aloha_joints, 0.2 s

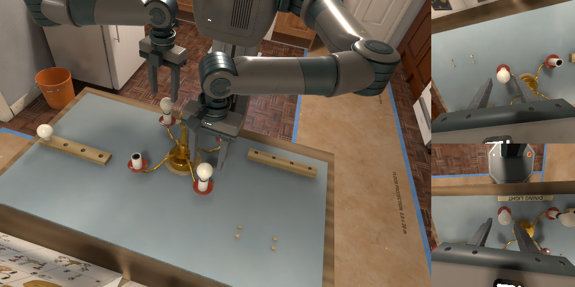R joints 84 32 -79 130 -90 99 107, 444 -103 180, 1 0 -100, 16 99 0, 62. L joints 92 26 -91 91 -88 89 -118, 648 106 177, 1 0 -100, -6 -100 0, 62. Torso joints 788. Base. Camera 1111 212 757, -67 -13 -73, -30 95 10
[1.614, 0.452, -1.596, 1.591, -1.544, 1.557, -2.060, 0.48, 1.458, 0.554, -1.383, 2.270, -1.574, 1.730, 1.865, 0.48, 0.788, 0.000, 0.000, 0.000]

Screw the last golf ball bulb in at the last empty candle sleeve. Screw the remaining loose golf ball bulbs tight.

[1.628, 0.457, -1.590, 1.609, -1.527, 1.572, -1.822, 0.48, 1.464, 0.647, -1.363, 2.235, -1.560, 1.738, 1.549, 0.48, 0.788, 0.000, 0.000, 0.000]
